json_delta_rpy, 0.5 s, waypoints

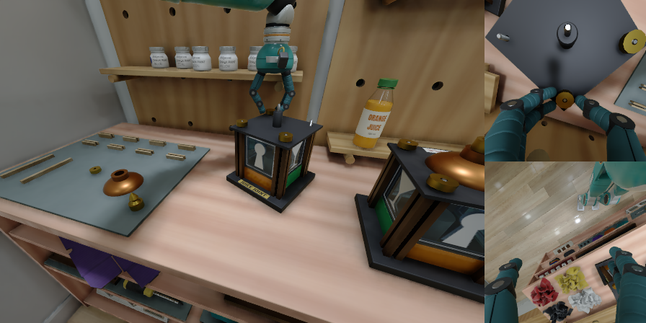R 270 -327 386, 0 0 -100, 0 100 0, 126, tips 0 -75 146, 12 74 147, -12 74 147. L 574 355 184, 0 -1 -100, -73 69 0, 27, tips 0 23 145, 12 -21 147, -12 -21 147. Base. Head 45 32. Camera 172 63 318, 60 60 -53, 71 -71 0

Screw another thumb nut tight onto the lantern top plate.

{"left": {"position": {"x": -0.2, "y": 0.2, "z": -0.4}, "rotation": {"roll": 0.0, "pitch": 0.0, "yaw": 3.5}, "grip": 0.05, "thumb": {"thumb_x": 0.0, "thumb_y": -5.0, "thumb_z": -0.8}, "index": {"index_x": 0.0, "index_y": 6.2, "index_z": 0.0}, "middle": {"middle_x": 0.0, "middle_y": 6.2, "middle_z": 0.0}}, "head": {"pan": -0.1, "tilt": 0.0}}
